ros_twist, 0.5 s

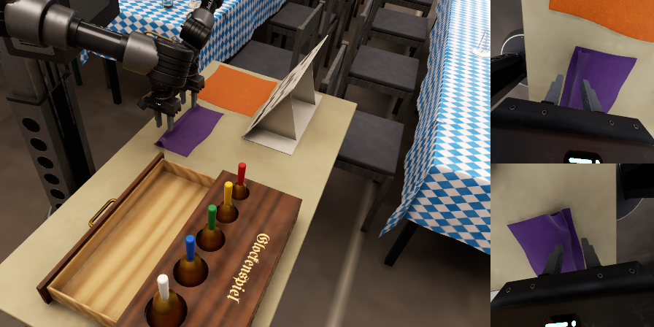R 333 -17 48, 0 0 -100, -97 26 1, 35. L 373 139 48, 0 0 -100, 97 -26 0, 35. Base. Camera 729 -1029 922, -7 72 -69, 98 18 8

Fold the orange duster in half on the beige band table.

right_twist: {linear: {x: -0.009, y: 0.013, z: 0.056}, angular: {x: 0.01, y: 0.00, z: -0.26}}
right_gripper: {position: 0.062}
left_twist: {linear: {x: 0.065, y: 0.012, z: 0.050}, angular: {x: -0.01, y: 0.02, z: -0.26}}
left_gripper: {position: 0.062}
cmd_vel: {linear: {x: 0.000, y: 0.000}, angular: {z: 0.000}}
